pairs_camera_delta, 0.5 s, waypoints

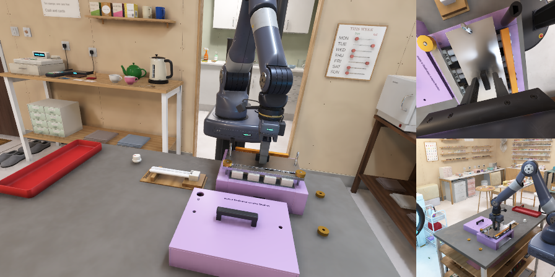R 163 54 699, -6 92 39, 18 -38 91, 33. Base. Camera 1290, 6 -92 -39

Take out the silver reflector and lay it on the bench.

position x=+0 y=-1 z=+0 grip=-33
